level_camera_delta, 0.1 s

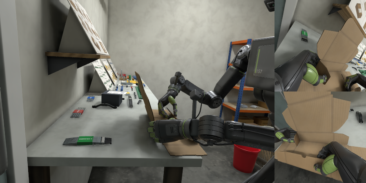R 174 263 794, 23 69 -68, -97 24 -9, 21, tips 17 24 125, 21 60 125, 4 60 126, -12 52 121, -24 54 108. L 101 247 627, -4 33 94, 99 -14 10, 40, tips 14 -18 124, 21 -75 126, 4 -72 125, -12 -71 122, -27 -71 109. Base. Camera 1144, 1 19 98, 100 -5 0

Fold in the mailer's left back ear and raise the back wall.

R503508499500499499497t498503499i500500500m500500500r499502501l497503501 L498500508501500498495t501495500i500501500m500501500r500505500l500505500 B500500500
